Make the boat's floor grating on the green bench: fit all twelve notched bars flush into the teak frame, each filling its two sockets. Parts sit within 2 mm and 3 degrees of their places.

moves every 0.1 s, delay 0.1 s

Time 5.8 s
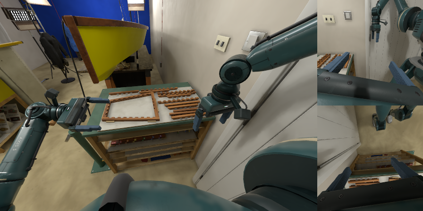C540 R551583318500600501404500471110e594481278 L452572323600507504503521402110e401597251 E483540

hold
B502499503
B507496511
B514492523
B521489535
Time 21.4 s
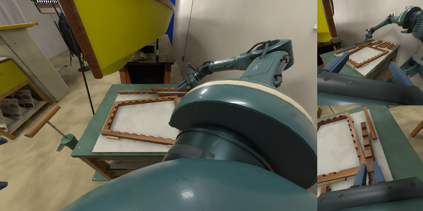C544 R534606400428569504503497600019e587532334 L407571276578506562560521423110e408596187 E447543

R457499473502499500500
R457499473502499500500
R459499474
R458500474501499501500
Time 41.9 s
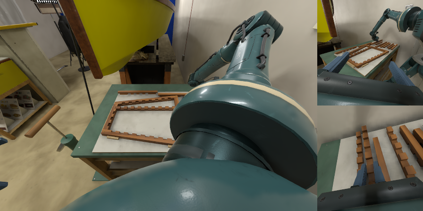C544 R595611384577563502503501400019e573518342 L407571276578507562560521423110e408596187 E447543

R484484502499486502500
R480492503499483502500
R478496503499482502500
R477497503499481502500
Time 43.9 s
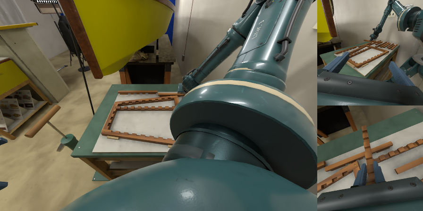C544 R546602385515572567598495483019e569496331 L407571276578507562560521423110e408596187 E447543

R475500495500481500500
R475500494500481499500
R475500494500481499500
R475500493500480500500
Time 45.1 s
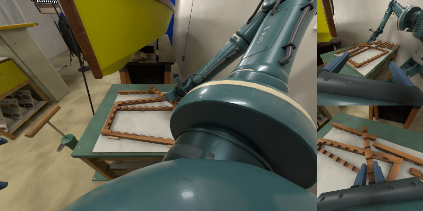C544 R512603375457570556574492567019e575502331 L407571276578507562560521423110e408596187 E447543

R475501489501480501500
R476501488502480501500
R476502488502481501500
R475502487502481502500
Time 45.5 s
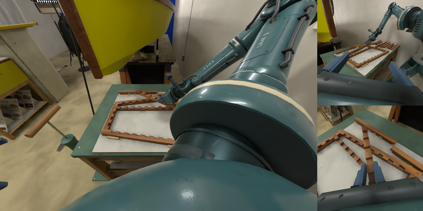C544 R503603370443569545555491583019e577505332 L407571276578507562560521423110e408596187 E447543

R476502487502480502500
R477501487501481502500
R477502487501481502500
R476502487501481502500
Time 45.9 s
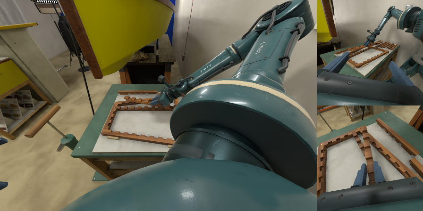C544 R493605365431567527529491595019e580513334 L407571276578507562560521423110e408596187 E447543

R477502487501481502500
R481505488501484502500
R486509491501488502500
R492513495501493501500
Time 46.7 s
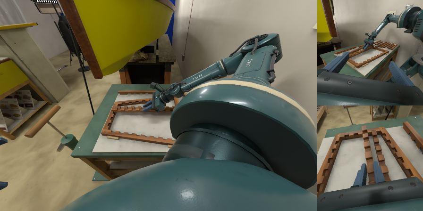C544 R482611359424564507499489599019e582530339 L407571276578507562560521423110e408596187 E447543

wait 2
R500501500
R499502500
R499504500
R500505500
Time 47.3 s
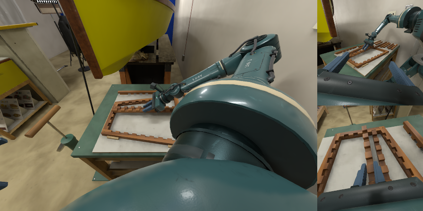C544 R482612359424564507500489599019e581530340 L407571276578507562560521423110e408596187 E447543

R500506500
R500506500
R500506500
R500505500
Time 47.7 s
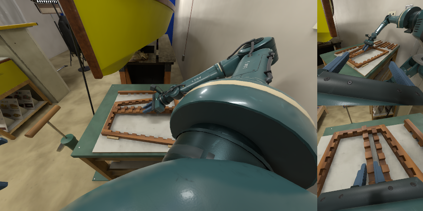C544 R482615359424564507500489599019e581532340 L407571276578507562560521423110e408596187 E447543

R500504500
R500503499
hold
R500501498
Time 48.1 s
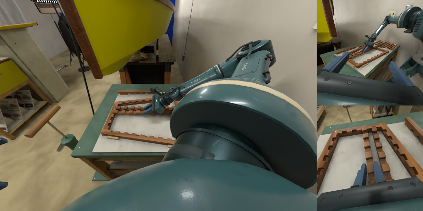C544 R482617359424564507500489599019e581534341 L407571276578507562560521423110e408596187 E447543

R501501499499500500500
R501502499498500500500
R500503500496500500500
R500505501494500500500
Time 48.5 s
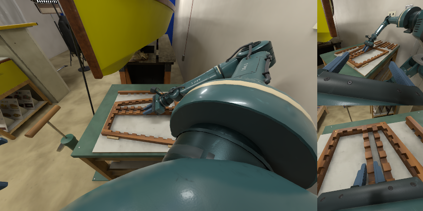C544 R482617358424564505499491600019e581535341 L407571276578507562560521423110e408596187 E447543

R500504501494500500500
R500504501495500500500
hold
hold
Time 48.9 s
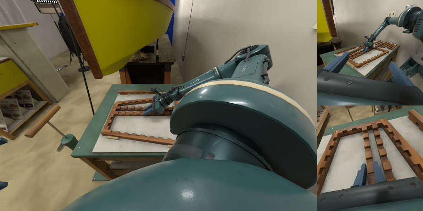C544 R482619358424565500499499600019e581537341 L407571276578507562560521423110e408596187 E447543

hold
R500500500500500500511
hold
hold
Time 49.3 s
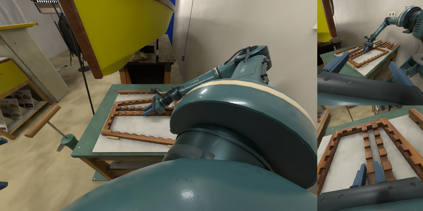C544 R482619358423564500499500600030e581537341 L407571276578507562560521423110e408596187 E447543

hold
R500497500
R500492500
R502483501500502500500
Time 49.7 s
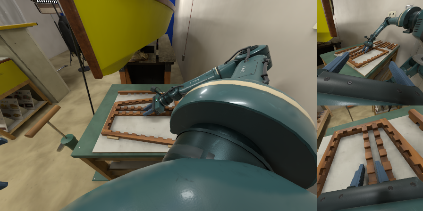C544 R482618358423564500499500600030e581537341 L407571276578507562560521423110e408596187 E447543

R505473503500504500500
R510472506499509500500
R515481510499514500500
R519491512500517500500
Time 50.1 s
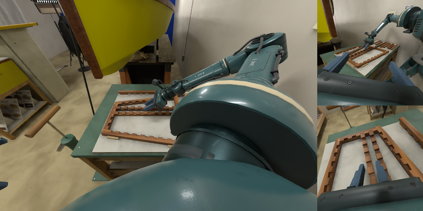C544 R485608360424565507509500600030e583529338 L407571276578506562560521423110e408596187 E447543

R520497513500518500500
R521499513500519500500
R522500513500519500500
R523501513500519500500
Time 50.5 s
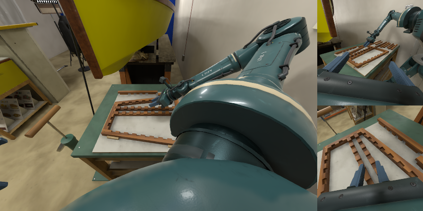C544 R494607366429564528536500593030e585521333 L407571276578506562560521423110e408596187 E447543

R523501512500519500500
R523501512500519500500
R523500511500520500500
R523500511500520500500
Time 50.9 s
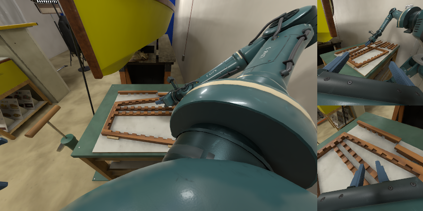C544 R504607371439564547561500579030e585516331 L407571276578506562560521423110e408596187 E447543

R523501510499519500500
R523501509500519500500
R524501508500519499500
R524500507500519499500
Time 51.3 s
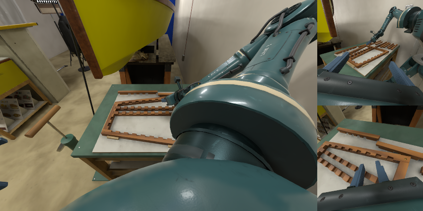C544 R514607375455564562581500558030e585513330 L407571276578507562560521423110e408596187 E447543

R524500507500519500500
R524500506500519500500
R524501505500519500500
R524500504500519500500
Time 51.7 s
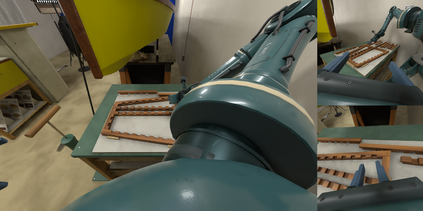C544 R524607378474564572594500533030e584512330 L407571276578507562560521423110e408596187 E447543

R524501503499519500500
R524500502500519500500
R524500501500519500500
R525500500500519500500
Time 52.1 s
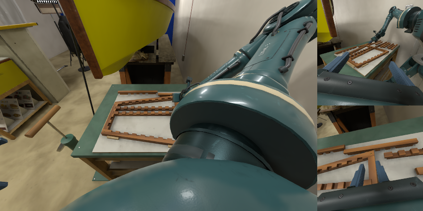C544 R535607379495564577600500506030e584513331 L407571276578507562560521423110e408596187 E447543

R524500499500519499500e503506501
R524500498500520499500
R524500498500519500500
R525500497500519500500
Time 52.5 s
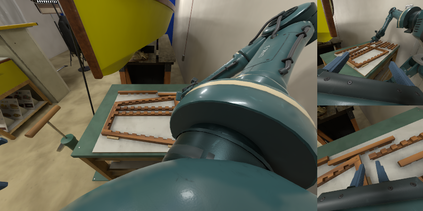C544 R545607379518564575597500477030e585515331 L407571276578507562560521423110e408596187 E447543

R524500495500519500500
R523501494500519500500
R524501493500519500500
R524500493499520500500
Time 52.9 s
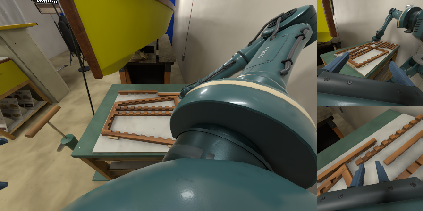C544 R556607377537564567587501451030e585516331 L407571276578507562560521423110e408596187 E447543

R524499492499520499500
R523500491500519499500
R523500490500519500500
R523500490500519500500
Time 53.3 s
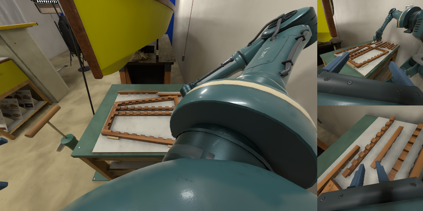C544 R567607372557565551567500425030e585516331 L407571276578507562560521423110e408596187 E447543

R523500490500519500500
R522501489500519500500
R523500488500519500500
R522500487500519500500e504501496
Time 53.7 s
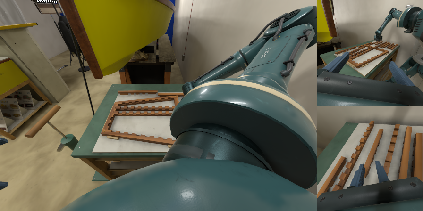C544 R576607368568564535546501411030e586516331 L407571276578507562560521423110e408596187 E447543

R522500487500519499500
R521501487499519500500
R521502487499519500500
R519504488500518500500
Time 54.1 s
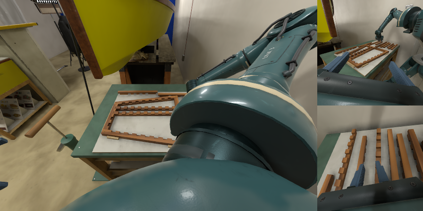C544 R585607363575565515519500402030e587516329 L407571276578507562560521423110e408596187 E447543

R515507490500514500500
R510507493500509500500
hold
R501501499500501500500
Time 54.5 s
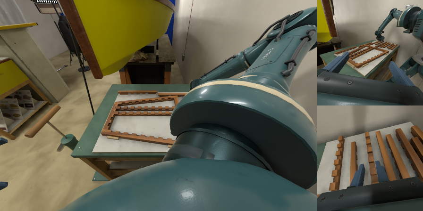C544 R591610359576564501501501400030e587516329 L407571276578507562560521423110e408596187 E447543

hold
hold
R500502500
R500505500500501500500
R500510500
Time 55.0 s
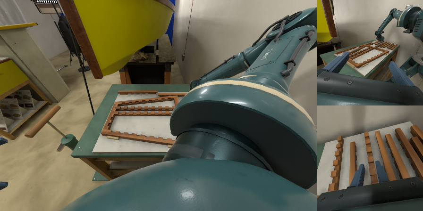C544 R591610359576565501501501400030e587517329 L407571276578507562560521423110e408596187 E447543

R500515500
R500517500
R500516500
R500510500
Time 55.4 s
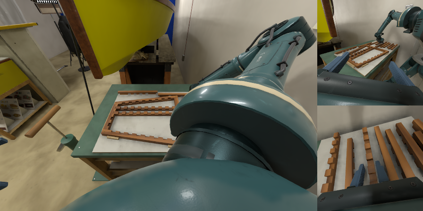C544 R591617359576564500500500400030e586520332 L407571276578507562560521423110e408596187 E447543

R500505500
hold
hold
R500500500499500500470
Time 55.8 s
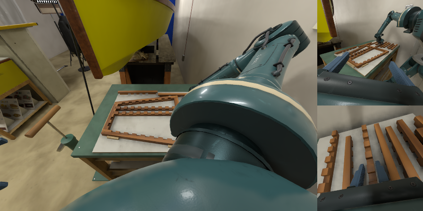C544 R591619359576564500500501400030e586522334 L407571276578507562560521423110e408596187 E447543

hold
hold
hold
R500499500
R500494500
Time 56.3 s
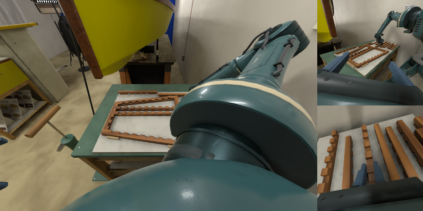C544 R591619359577564500500500400019e586523334 L407571276578507562560521423110e408596187 E447543

R500488500
R498477501500498500500
R496470504500496500500
R491475508500491500500
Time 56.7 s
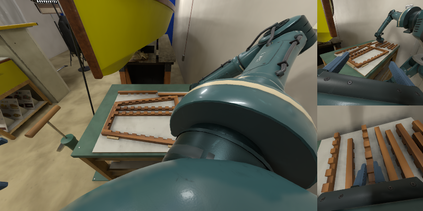C544 R591612359576565501502500400019e587516330 L407571276578507562560521423110e408596187 E447543

R485485512500486500500e502496495
R481494515500483499500
R479499516499482500500
R478500515499481500500
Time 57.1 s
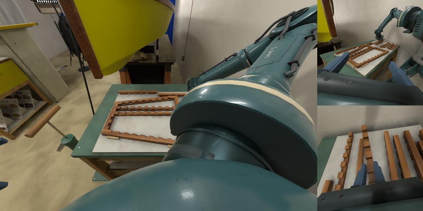C544 R585606364575565514519500402019e587515329 L407571276578507562560521423110e408596187 E447543

R478500515500480500500
R478500515500480500500
R478500514499481500500
R477500513499481500500
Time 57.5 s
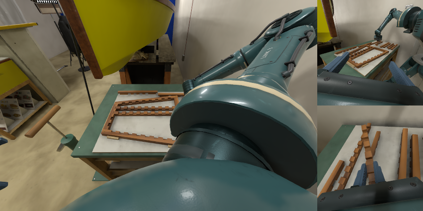C544 R575606370568565535547498412019e586516330 L407571276578507562560521423110e408596187 E447543

R476500512500480500500
R477500512500481500500
R477500511500481500500
R477499510500481500500
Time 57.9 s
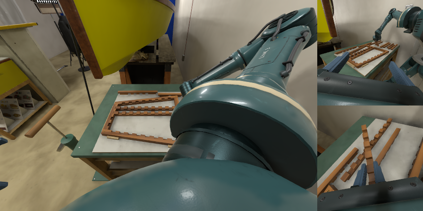C544 R565606376555565552570497429019e585517332 L407571276578507562560521423110e408596187 E447543

R477499508499481499500
R476500508499481499500
R476500507500480500500e501500498
R476500505500481500500
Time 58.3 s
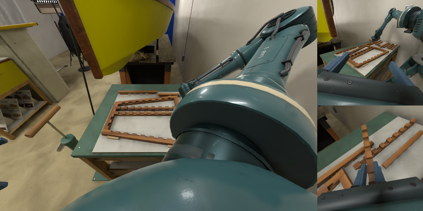C544 R555606380539565565587496452019e584516332 L407571276578507562560521423110e408596187 E447543

R476499504500481500500
R475500503500481500500
R476500501500481500500
R476500499500481499500
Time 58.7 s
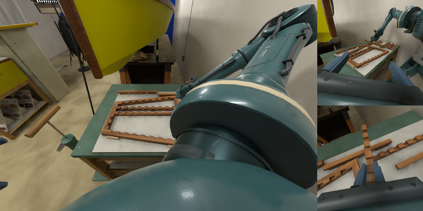C544 R543606382517565574598495482019e585515331 L407571276578507562560521423110e408596187 E447543

R476499498500481499500
R475499498500480500500
R476500497500480500500
R476500495500481500500
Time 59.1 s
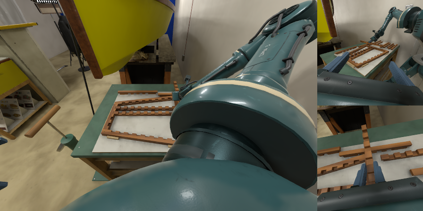C544 R533606381495565576599494512019e584513331 L407571276578507562560521423110e408596187 E447543

R476500493500481499500
R476499492500481499500
R476499491500481500500
R476499489501481500500
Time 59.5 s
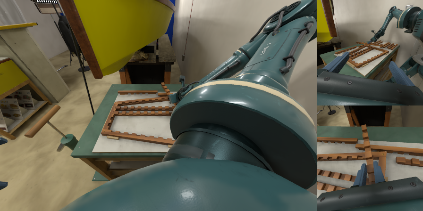C544 R524606378477565572593493536019e584512331 L407571276578507562560521423110e408596187 E447543

R476500488501481500500
R475500487500481500500
R476500487500480499500
R477499485500480499500
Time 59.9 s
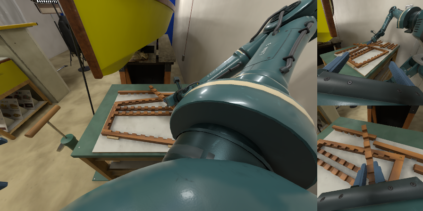C544 R513606373458565563579492561019e584512331 L407571276578507562560521423110e408596187 E447543

R476499484501481500500
R476499483501481500500
R476500482500481500500
R478500482500481500500
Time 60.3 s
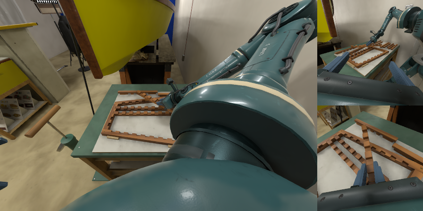C544 R503606366442565549558491581019e584513331 L407571276578507562560521423110e408596187 E447543

R478499482501481500500
R478499481501481500500
R477499480501480500500
R478500479501481500500
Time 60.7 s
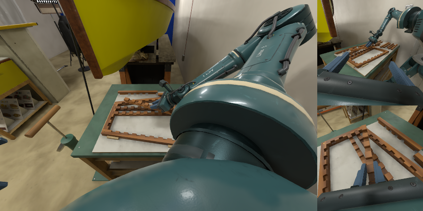C544 R493606358431565531532490594019e583516333 L407571276578507562560521423110e408596187 E447543

R479501479500482500500
R483503483500484500500
R487506488501488500500
R493511493500493500500
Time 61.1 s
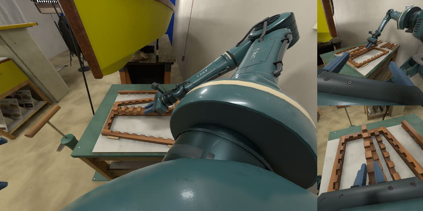C544 R484607350425565511506490599019e580519337 L407571276578507562560521423110e408596187 E447543

R497514497
R499510499
hold
hold
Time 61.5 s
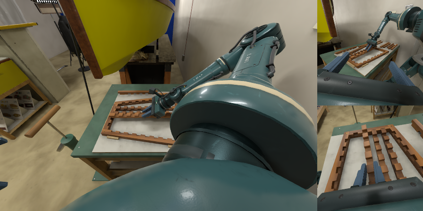C544 R482611348425565506499490599019e579524340 L407571276578507562560521423110e408596187 E447543

hold
R500501500
R500503500
R499504500
R500505500
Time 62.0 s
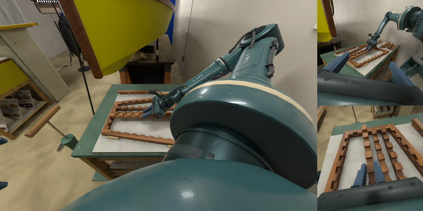C544 R482612348425565507500490599019e579525340 L407571276578507562560521423110e408596187 E447543

R500506500
R500506500
R500506500
R500506500
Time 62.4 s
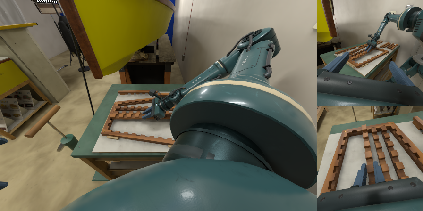C544 R482614348425565507500490599019e579527341 L407571276578507562560521423110e408596187 E447543

R500504500
R500502499
R500501499
R500501499
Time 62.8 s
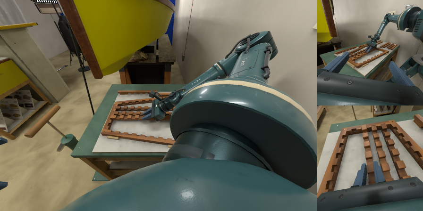C544 R482616348425565507500490599019e578529341 L407571276578507562560521423110e408596187 E447543

R500501499499500500500
R501502499498500500500
R501503500496500500500
R500504501494501500500
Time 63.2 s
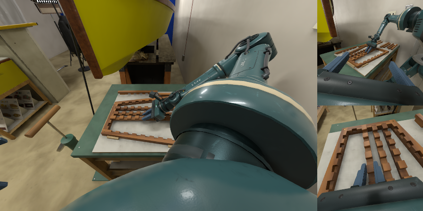C544 R482617347424565505499491600019e579530341 L407571276578507562560521423110e408596187 E447543

R500505501494501500500
R500505501495501500500
hold
hold
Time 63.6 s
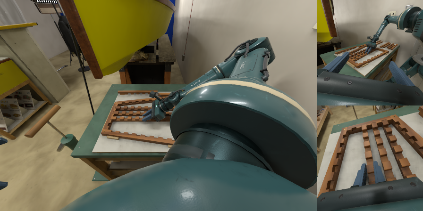C544 R482619348424565500500499600019e579533341 L407571276578507562560521423110e408596187 E447543

hold
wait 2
R501500501
hold
R501500502
